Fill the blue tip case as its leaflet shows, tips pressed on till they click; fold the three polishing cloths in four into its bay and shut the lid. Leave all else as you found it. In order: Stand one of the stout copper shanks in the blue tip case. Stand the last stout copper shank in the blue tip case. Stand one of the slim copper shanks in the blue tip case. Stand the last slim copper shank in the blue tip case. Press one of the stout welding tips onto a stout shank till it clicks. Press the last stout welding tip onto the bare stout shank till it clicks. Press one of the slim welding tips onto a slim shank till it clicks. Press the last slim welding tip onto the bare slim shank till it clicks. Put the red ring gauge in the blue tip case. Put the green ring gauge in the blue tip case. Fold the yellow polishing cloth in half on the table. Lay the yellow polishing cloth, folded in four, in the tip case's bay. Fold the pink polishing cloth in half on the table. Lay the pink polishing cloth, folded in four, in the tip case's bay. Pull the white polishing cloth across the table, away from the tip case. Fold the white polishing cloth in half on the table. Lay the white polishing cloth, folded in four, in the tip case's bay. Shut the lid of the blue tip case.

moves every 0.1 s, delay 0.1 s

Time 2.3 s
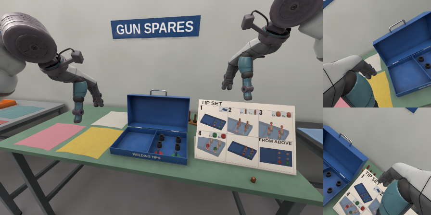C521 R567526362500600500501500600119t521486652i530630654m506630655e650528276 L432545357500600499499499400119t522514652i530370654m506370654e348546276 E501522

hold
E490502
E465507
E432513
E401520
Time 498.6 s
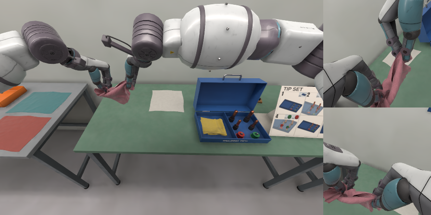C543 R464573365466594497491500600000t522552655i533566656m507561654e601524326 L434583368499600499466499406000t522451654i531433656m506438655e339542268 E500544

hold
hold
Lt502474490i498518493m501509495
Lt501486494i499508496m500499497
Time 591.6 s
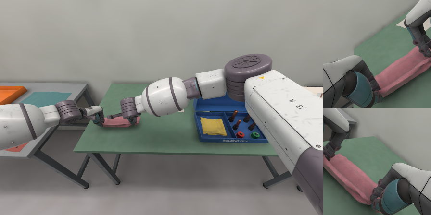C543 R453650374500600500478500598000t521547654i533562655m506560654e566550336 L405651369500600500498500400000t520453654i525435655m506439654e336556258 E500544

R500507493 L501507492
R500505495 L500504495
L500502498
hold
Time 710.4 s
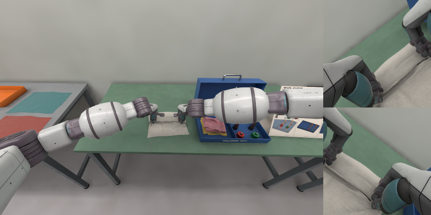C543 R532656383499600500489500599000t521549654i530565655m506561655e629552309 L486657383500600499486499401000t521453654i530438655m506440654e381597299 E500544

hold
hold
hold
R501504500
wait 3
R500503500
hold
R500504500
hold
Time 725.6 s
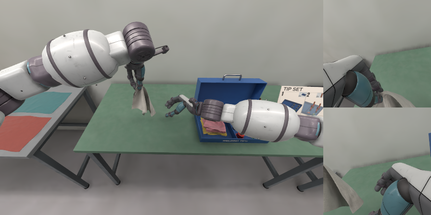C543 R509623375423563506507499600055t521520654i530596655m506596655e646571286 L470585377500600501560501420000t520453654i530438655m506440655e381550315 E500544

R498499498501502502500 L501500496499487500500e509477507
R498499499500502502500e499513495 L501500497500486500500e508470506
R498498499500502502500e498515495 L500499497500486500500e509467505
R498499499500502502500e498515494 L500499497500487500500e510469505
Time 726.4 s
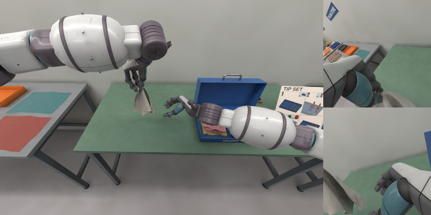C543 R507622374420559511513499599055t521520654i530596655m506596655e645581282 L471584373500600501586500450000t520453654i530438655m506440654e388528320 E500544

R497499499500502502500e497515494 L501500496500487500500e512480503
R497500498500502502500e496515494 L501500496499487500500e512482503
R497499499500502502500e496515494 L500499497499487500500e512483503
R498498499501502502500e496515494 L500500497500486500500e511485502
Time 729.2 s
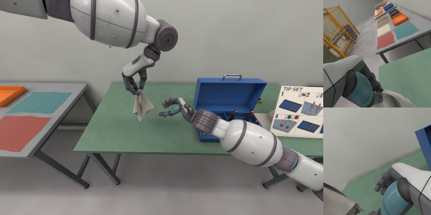C543 R503620373416550523526500597055t521520654i530596655m506596655e637606272 L471584368500600500596500529000t521453654i530438655m506440654e410492319 E500544

hold
hold
hold
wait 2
R499500501t500504500i500496500m500496500
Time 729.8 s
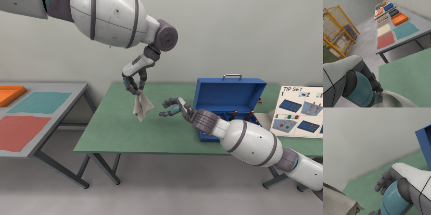C543 R503620373416550523526500597055t521520654i530596655m506596655e637606272 L471584368500600500596500529000t521453654i530438655m506440654e410492319 E500544

R498501502t500503499i500497499m500499499
R496503504t501511498i500492499m500496499
R493504505t500502500i500498500m500498500
R491504507t500504500i500496500m500498500
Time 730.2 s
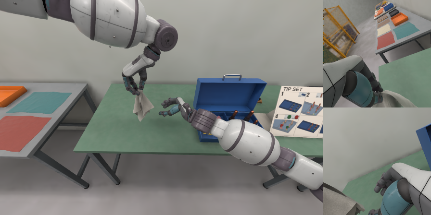C543 R501620374416550523526500597044t522527653i530590654m506593654e636607273 L471584368500600500596500529000t521453654i530438655m506440654e410492319 E500544

R491505508t499497500i500502500
R491505509499499500500t500498500
R490505508
R490504508 L500500500
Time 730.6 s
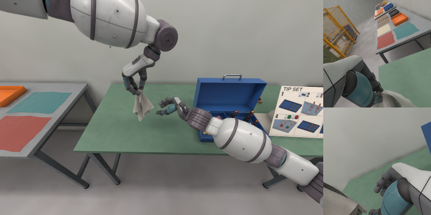C543 R497622378416550521525500597045t521525653i530591654m506592654e632609276 L471584368500600500596500529000t521453654i530438655m506440654e410492319 E500544

R490505507
R489504506
R488504505
R488503504e487510504
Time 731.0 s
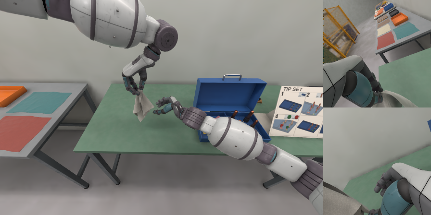C543 R493624380416550521525501597046t522525653i530591654m506592654e628611279 L471584368500600500596500529000t521453654i530438655m506440654e410492319 E500544

R488502504e486512502
R487502503e484514501
R487501502e484515500
R488501501e484515499
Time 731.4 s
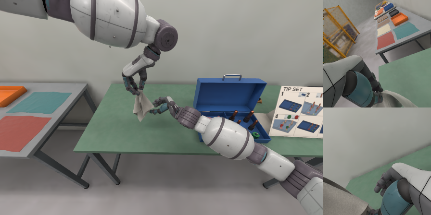C543 R487625382416550521525501597046t522525653i530591654m506592654e620617280 L471584368500600500596500529000t521453654i530438655m506440654e410492319 E500544

R490501501e486513498
R493500501e489510499
R495500501e493507499
Re496504499
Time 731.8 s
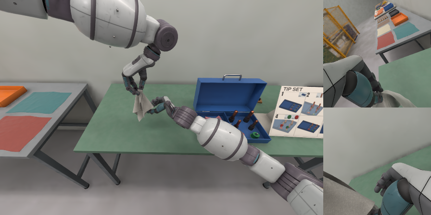C543 R484625382416550521525501597046t522525653i530591654m506592654e616620280 L471584367500600500596500529000t521453654i530438655m506440654e410491319 E500544

hold
R500501499
hold
R500500500
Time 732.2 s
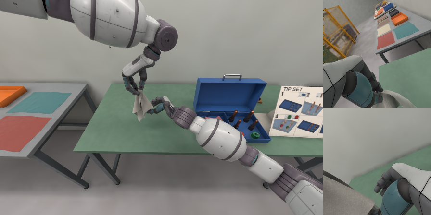C543 R483625382416550521525501597046t522525653i530591654m506592654e615622280 L471584367500600500596500529000t521453654i530438655m506440654e410492319 E500544

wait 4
R499500500
R498500500
R496500501e494504500
R494500501500499500500e491507499
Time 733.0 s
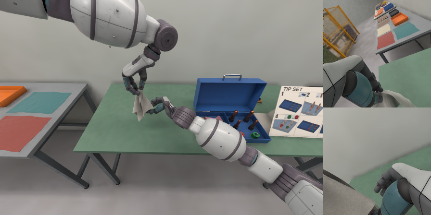C543 R483625382416550521525501597046t522525653i530591654m506592654e615622280 L471584367500600500596500529000t521453654i530438655m506440654e410492319 E500544

R492500501e489509499
R492500501e488509499
R491500501e487510499
R491500501e486510498
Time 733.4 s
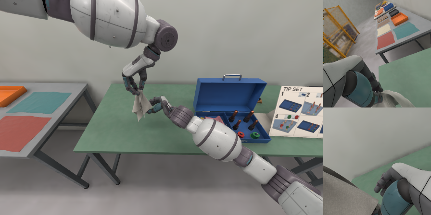C543 R479625383416550520524501597046t522525653i530591654m506592654e611625279 L471584367500600500596500529000t521453654i530438655m506440654e410492319 E500544

R491501501e485511497
R491500501e485511497
R491500501e484512496
R492500501e483512496
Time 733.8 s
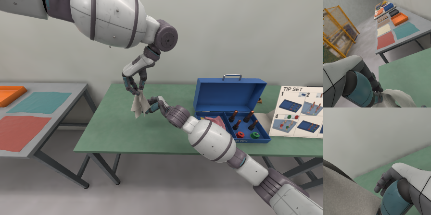C543 R476625383416550521524501597046t522525653i530591654m506592654e605629279 L471584368500600500596500529000t521453654i530438655m506440654e410492319 E500544

R492501501501500499500e484511496
R493500501e486509496
R495500501e490507497
R497500500e493505498
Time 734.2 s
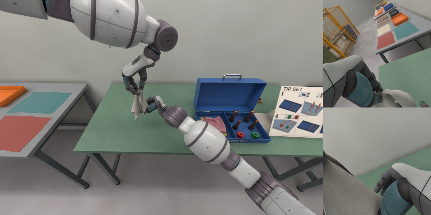C543 R473626384416550521524500597046t522525653i530591654m506592654e598634277 L471584368500600500596500529000t521453654i530438655m506440654e410492319 E500544

Re496503498
hold
hold
hold
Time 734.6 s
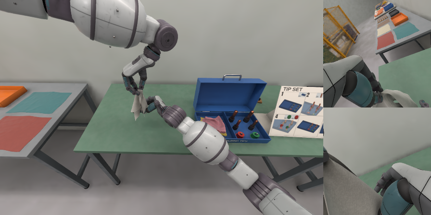C543 R472626384416550521524500597046t522525653i530591654m506592654e596635276 L471584368500600500596500529000t521453654i530438655m506440654e410492319 E500544

hold
hold
hold
hold
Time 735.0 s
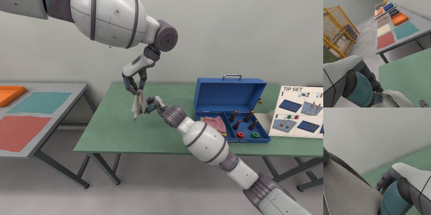C543 R472626384416550521524500597046t522525653i530591654m506592654e596635276 L471584368500600500596500529000t521453654i530438655m506440654e410492319 E500544

hold
hold
hold
hold
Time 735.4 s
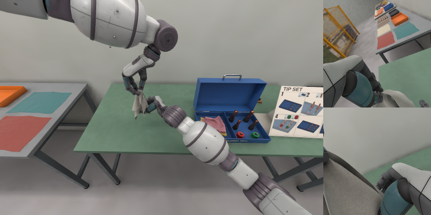C543 R472626384416550521524500597046t522525653i530591654m506592654e596635276 L471584368500600500596500529000t521453654i530438655m506440654e410492319 E500544

hold
hold
hold
hold
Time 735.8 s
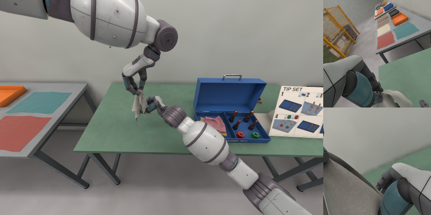C543 R472626384416550521524500597046t522525653i530591654m506592654e596635276 L471584368500600500596500529000t521453654i530438655m506440654e410492319 E500544

hold
hold
hold
hold
hold
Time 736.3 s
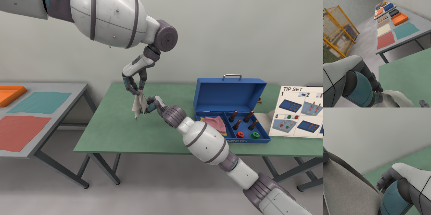C543 R472626384416550521524500597046t522525653i530591654m506592654e596635276 L471584368500600500596500529000t521453654i530438655m506440654e410492319 E500544

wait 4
R501500500
R503500499
R505500499
R505500498
R505500498499500501500
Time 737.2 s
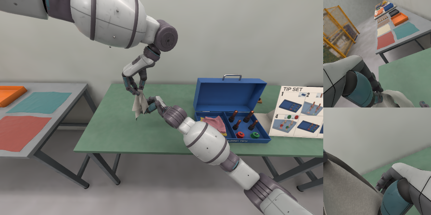C543 R474626383416550521524499597046t522525653i530591654m506592654e598635276 L471584368500600500596500529000t521453654i530438655m506440654e410492319 E500544

R505500498
R505500499
R504500499
hold
